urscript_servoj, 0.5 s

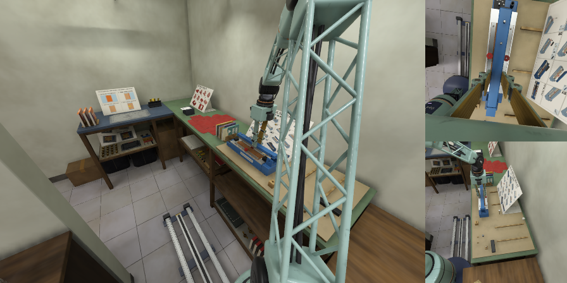R joints 43 27 105 0 49 138, 553 -487 167, 0 1 -100, -2 -100 -1, 31. Torso joints 46. Base. Camera 56 162 648, 72 -45 -53, -53 -85 0
servoj([0.7513, 0.4687, 1.8256, 0.0039, 0.8515, 2.4030])
rq_move(210)
set_torso([0.046])
set_base([0.000, 0.000, 0.0000])

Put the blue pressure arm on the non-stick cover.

servoj([0.7521, 0.4801, 1.8495, 0.0063, 0.8055, 2.4004])
rq_move(223)
